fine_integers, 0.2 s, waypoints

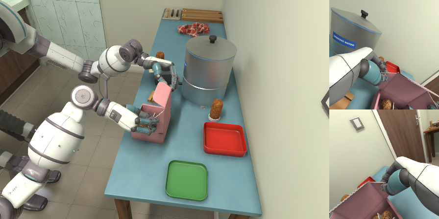R 832 -111 162, 74 45 -50, 54 -84 5, 0, tips 21 49 153, 30 66 154, 6 68 154. L 874 99 166, 39 -77 -50, -91 -42 -6, 0, tips 22 -50 152, 31 -66 154, 6 -70 154. Base. Camera 915 -686 759, -6 73 -68, 99 11 4
83159,-11062,16230,-24183,-7495,-14166,0,2144,4917,15253,2967,6596,15381,614,6788,15395,87410,9871,16597,19658,-13010,11869,0,2174,-5008,15233,3064,-6637,15432,575,-6972,15356,0,0,0

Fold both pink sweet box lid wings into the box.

82743,-9095,16230,-26143,-4046,-15192,0,2435,7399,14221,2898,5005,14691,660,5891,14962,87255,9452,16597,20376,-12313,12224,60,2474,-7406,14201,2872,-4898,14642,628,-6131,14964,-71,-38,1
